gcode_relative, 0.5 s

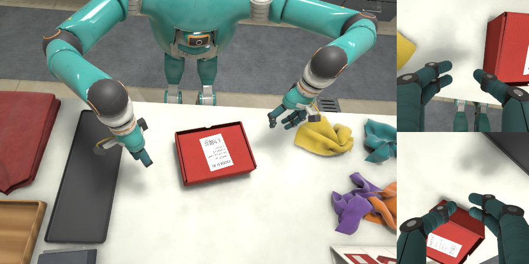R 649 -154 152, 17 14 -98, -77 -60 -22, 17, tips 0 -17 145, 12 16 147, -12 16 147. L 535 258 150, 15 -11 -98, 17 -98 13, 30, tips 0 24 146, 12 -24 147, -12 -23 147. Base. Camera 853 -47 742, -43 7 -90, 2 100 7

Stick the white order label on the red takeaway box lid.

T1 G91 G1 X0.0 Y0.0 Z0.0 A0.0 B0.0 C0.0 S17.1
T2 G91 G1 X-2.7 Y13.0 Z1.3 A0.1 B-0.2 C0.0 S30.3
